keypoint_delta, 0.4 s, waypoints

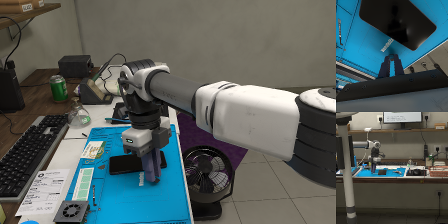R -40 404 471, 9 98 -15, 57 8 82, 12. Camera 432, -1 46 89, 100 2 0

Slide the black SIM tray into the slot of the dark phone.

R483493484513504530473501533
